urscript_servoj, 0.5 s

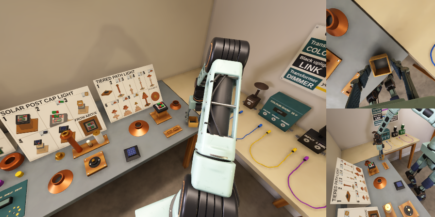R joints 33 51 4 91 -5 38 -6, 499 -277 50, 0 0 -100, -36 -93 0, 72. Torso joints 385. Base. Camera -3 109 744, 67 -23 -70, -32 -95 0
servoj([0.5825, 0.8817, 0.0714, 1.5913, -0.0909, 0.6681, -0.0975])
rq_move(122)
set_torso([0.385])
set_base([0.000, 0.000, 0.0000])

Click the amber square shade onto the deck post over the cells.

servoj([0.5825, 0.8822, 0.0714, 1.5902, -0.0908, 0.6691, -0.0976])
rq_move(176)
